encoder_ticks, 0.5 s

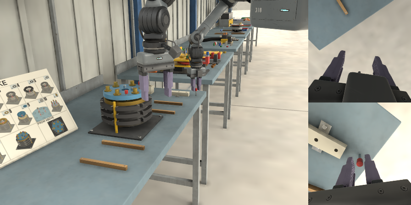R joints 93 119 -142 108 -42 -15 -17, 88 -563 46, 0 0 -100, -100 0 0, 25. L joints 103 13 -119 68 -70 21 60, 599 129 273, 0 0 -100, -100 -9 0, 64. Torso joints 550. Base. Camera 896 901 523, -33 -89 -32, -93 36 -3
3106,3406,430,3281,1570,1874,1855,25,3215,2197,699,2817,1247,2285,2732,64,550,0,0,2048

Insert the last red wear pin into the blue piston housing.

3104,3406,432,3283,1569,1874,1855,10,3215,2197,699,2817,1247,2285,2732,64,550,0,0,2048
